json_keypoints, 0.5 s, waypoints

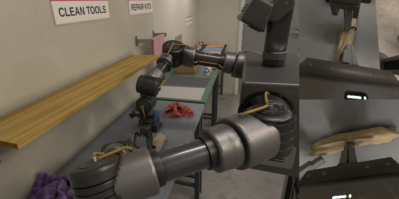R 495 -7 64, 0 0 -100, 1 -100 0, 1. L 478 84 73, 9 -79 -61, -99 -1 -14, 0. Base. Camera 128 759 637, 38 -84 -38, -92 -38 -8
{"right": {"points": [494.1, -7.1, 183.6, 494.5, 3.5, 63.6, 494.7, -17.9, 63.6]}, "left": {"points": [466.4, 178.9, 145.7, 467.7, 84.3, 71.2, 487.5, 84.5, 74.0]}, "base": [0.0, 0.0, 0.000]}

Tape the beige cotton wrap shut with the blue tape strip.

{"right": {"points": [494.2, -7.0, 180.4, 494.6, 4.9, 60.4, 494.9, -19.1, 60.4]}}
